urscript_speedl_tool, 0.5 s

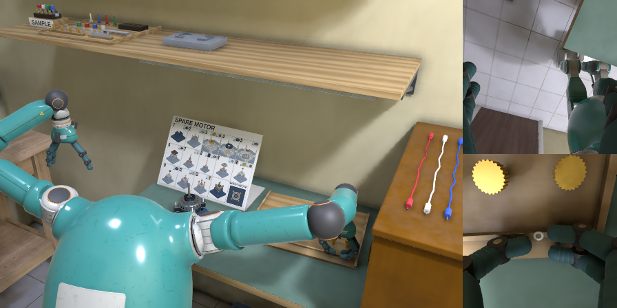R 348 949 1097, 1 100 -1, 92 -2 -39, 14, tips 0 -16 130, 12 15 131, -12 15 130. L -565 720 1312, 0 100 0, 98 0 -22, 126, tips 0 75 145, 12 -74 147, -12 -74 147. Camera 1815, 0 46 89, 100 0 0

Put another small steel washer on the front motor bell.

speedl(in_tool([0.000, 0.000, 0.003, 0.00, 0.00, 0.00]), a=5) # right
rq_move(225) # right
set_thumb([0.000, 0.000, 0.000]) # right
set_index([0.000, 0.000, 0.000]) # right
set_middle([0.000, 0.000, 0.000]) # right
speedl(in_tool([0.000, 0.000, 0.000, 0.00, 0.00, 0.00]), a=5) # left
rq_move(0) # left
set_thumb([0.000, 0.000, 0.000]) # left
set_index([0.000, 0.000, 0.000]) # left
set_middle([0.000, 0.000, 0.000]) # left
